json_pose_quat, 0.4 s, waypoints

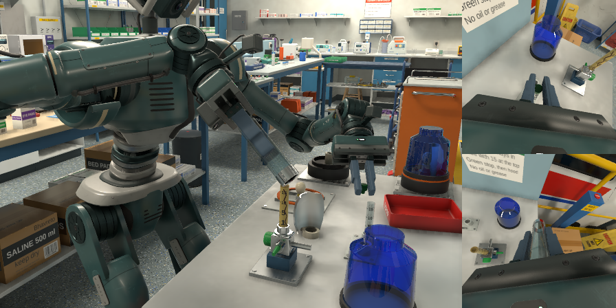R 530 -232 266, 76 -1 -65, 35 -83 43, 29. L 562 74 128, 45 -67 -58, -83 -55 0, 15. Base. Camera 875 -748 433, -60 75 -27, 78 62 0
{"right": {"position": [0.530, -0.232, 0.266], "rotation": [0.125, 0.870, 0.259, 0.400], "gripper": 0.029}, "left": {"position": [0.562, 0.074, 0.128], "rotation": [0.214, 0.784, -0.421, 0.403], "gripper": 0.015}, "base": [0.000, 0.000, 0.000]}

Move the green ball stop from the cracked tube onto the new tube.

{"right": {"position": [0.529, -0.232, 0.266], "rotation": [0.125, 0.872, 0.262, 0.393], "gripper": 0.022}, "left": {"position": [0.579, 0.078, 0.115], "rotation": [0.215, 0.781, -0.423, 0.406], "gripper": 0.011}}
